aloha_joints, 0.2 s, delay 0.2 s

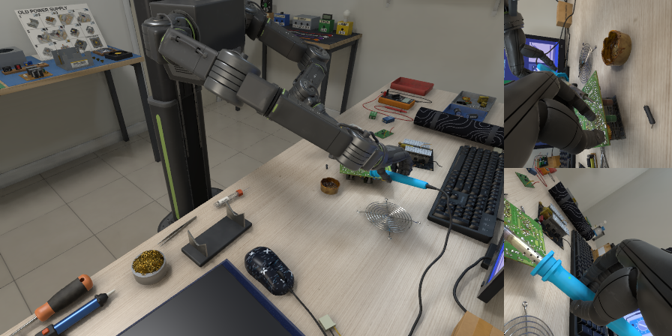R joints 88 26 -125 49 13 34 65, 706 -140 103, 39 26 -89, 32 87 39, 16, tips 13 23 104, 17 51 106, 3 51 105, -10 51 103, -23 47 92. L joints 62 19 -88 102 12 -72 31, 537 -30 70, 48 32 -82, -63 77 -6, 6, tips 13 -26 105, 13 -52 106, 5 -37 62, -8 -34 56, -18 -33 50. Torso joints 669. Base. Camera 689 -849 553, -39 72 -57, 88 48 -1
[1.074, 0.325, -1.533, 1.776, 0.201, -1.252, 0.533, 0.07, 0.013, -0.026, 0.105, 0.013, -0.052, 0.106, 0.005, -0.037, 0.062, -0.008, -0.034, 0.056, -0.018, -0.033, 0.050, 1.530, 0.460, -2.176, 0.847, 0.234, 0.592, 1.135, 0.19, 0.013, 0.023, 0.104, 0.017, 0.051, 0.106, 0.003, 0.051, 0.105, -0.010, 0.051, 0.103, -0.023, 0.047, 0.092, 0.669, 0.000, 0.000, 0.000]

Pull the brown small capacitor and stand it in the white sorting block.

[1.110, 0.264, -1.710, 1.766, 0.000, -1.246, 0.437, 0.08, 0.013, -0.026, 0.105, 0.013, -0.053, 0.106, 0.006, -0.037, 0.062, -0.008, -0.034, 0.056, -0.018, -0.033, 0.050, 1.531, 0.460, -2.177, 0.848, 0.234, 0.592, 1.135, 0.01, 0.011, 0.037, 0.100, 0.017, 0.043, 0.102, 0.003, 0.048, 0.103, -0.010, 0.050, 0.102, -0.023, 0.048, 0.092, 0.669, 0.000, 0.000, 0.000]
